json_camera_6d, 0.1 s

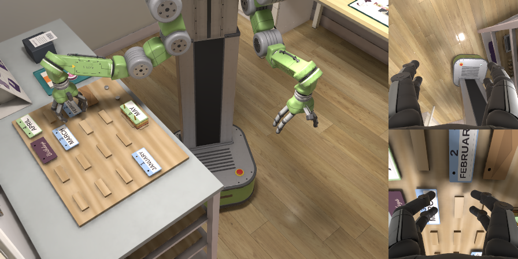R -490 -71 1656, 3 65 76, 77 -50 40, 68, tips 18 -42 147, 18 42 146, -18 42 146, -18 -42 147. L 386 -20 1569, 2 65 76, -98 16 -11, 126, tips 18 74 147, 18 -74 147, -18 -74 147, -18 74 147. Base. Camera 1285, -2 -65 -76
{"right": {"position": [-0.490, -0.071, 1.656], "rotation": [-0.641, -0.571, 0.513, 0.767, -0.505, 0.396], "gripper": 0.068, "thumb": [0.018, -0.042, 0.147], "index": [0.018, 0.042, 0.146], "middle": [-0.018, 0.042, 0.146], "ring": [-0.018, -0.042, 0.147]}, "left": {"position": [0.386, -0.020, 1.569], "rotation": [0.195, 0.743, -0.640, -0.981, 0.161, -0.113], "gripper": 0.126, "thumb": [0.018, 0.074, 0.147], "index": [0.018, -0.074, 0.147], "middle": [-0.018, -0.074, 0.147], "ring": [-0.018, 0.074, 0.147]}, "base": [0.000, 0.000, 0.000]}

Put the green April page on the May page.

{"right": {"position": [-0.544, -0.061, 1.657], "rotation": [-0.648, -0.573, 0.501, 0.761, -0.503, 0.410], "gripper": 0.068, "thumb": [0.018, -0.042, 0.147], "index": [0.018, 0.042, 0.146], "middle": [-0.018, 0.042, 0.146], "ring": [-0.018, -0.042, 0.147]}, "left": {"position": [0.386, -0.020, 1.569], "rotation": [0.195, 0.743, -0.640, -0.981, 0.161, -0.112], "gripper": 0.126, "thumb": [0.018, 0.074, 0.147], "index": [0.018, -0.074, 0.147], "middle": [-0.018, -0.074, 0.147], "ring": [-0.018, 0.074, 0.147]}, "base": [0.000, 0.000, 0.000]}
